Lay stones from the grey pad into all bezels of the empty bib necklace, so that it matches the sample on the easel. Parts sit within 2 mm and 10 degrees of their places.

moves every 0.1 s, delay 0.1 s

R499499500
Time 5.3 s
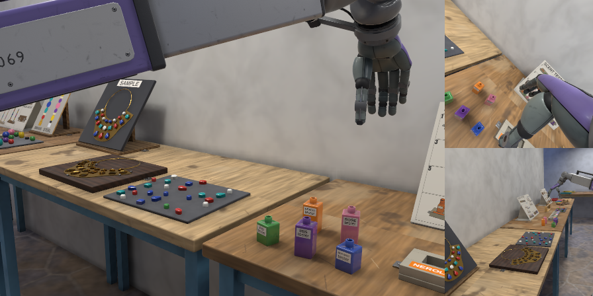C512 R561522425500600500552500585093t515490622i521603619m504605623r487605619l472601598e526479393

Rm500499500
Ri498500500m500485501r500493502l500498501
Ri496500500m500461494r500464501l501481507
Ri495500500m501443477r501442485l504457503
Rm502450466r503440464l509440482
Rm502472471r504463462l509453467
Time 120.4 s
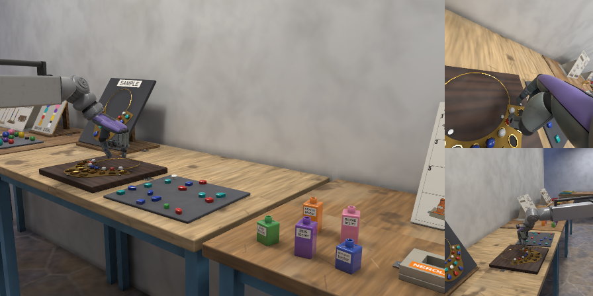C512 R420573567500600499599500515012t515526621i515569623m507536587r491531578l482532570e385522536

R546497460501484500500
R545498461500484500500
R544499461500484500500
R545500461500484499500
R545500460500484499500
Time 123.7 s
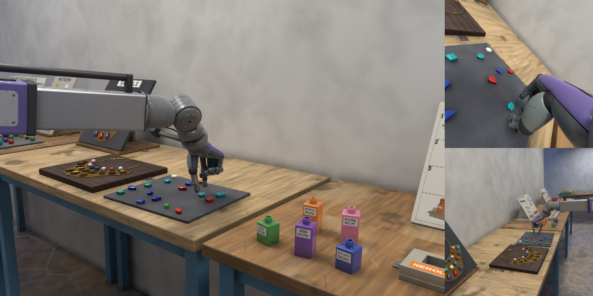C512 R486581511500600500542500591012t515526621i515569623m507536587r491531578l482532570e456528472

R500510503
R500507502
R499505500
hold
hold
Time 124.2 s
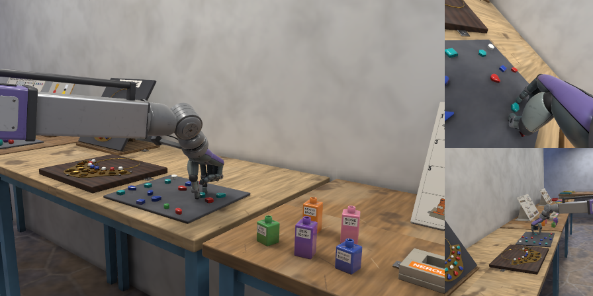C512 R486586513500600500542500591012t515526621i515569623m507536587r491531578l482532570e457532473

R500499500
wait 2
Rt500502500
Rt500504500i500499500
hold
Rt500503500
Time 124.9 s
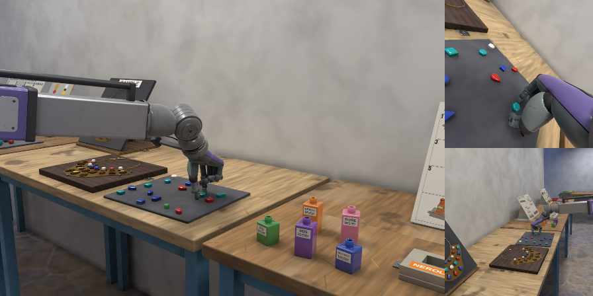C512 R486586513500600500542500591010t516527621i515569623m507536587r491531578l482532570e457533473

Rt500503500i500499500
hold
Rt500503500i500499500
Rt499503500i500499500
Ri500499500
Rt500503500i500499500
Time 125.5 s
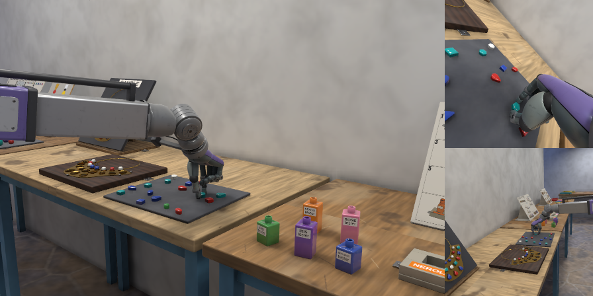C512 R486586513500600500542500591003t515533621i515567623m507536587r491531578l482532570e457533473

Rt500503501i500498500
hold
Rt500501500i500497500
Rt500502499i500499500m500499499r500500498l501500500
Rm500499497r500499497l501500499
Rt500504499i500497500m500499496r500499496l501500498
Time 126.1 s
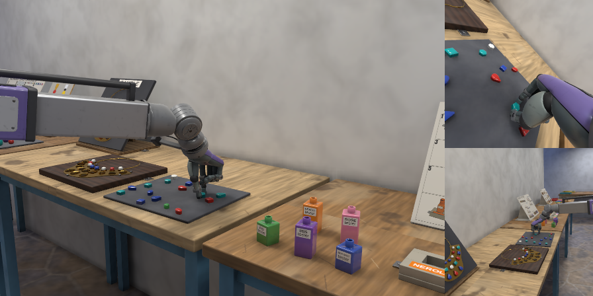C512 R486586513500600500542500591001t515535622i515565623m507536587r491531578l482532570e457533473

Rm500499497l501500498
Rm500499498
Rr500500498l501500499
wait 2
R500498499
R500494499
